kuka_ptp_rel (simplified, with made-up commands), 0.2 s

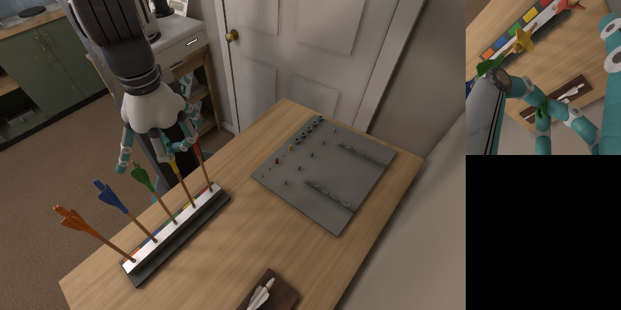R joints 26 24 97 -1 58 -22, 552 -239 375, 0 -2 -100, 100 -6 0, 7, tips 0 -11 132, 89 -29 145, 6 9 132, -7 10 132, -97 -31 142. Torso joints 829. Base. Camera 889 -357 718, -50 41 -76, 72 68 -11

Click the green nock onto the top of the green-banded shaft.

PTP_REL {A1 5.02, A2 -1.57, A3 0.72, A4 0.57, A5 1.07, A6 -5.67}
GRIP(0.0)
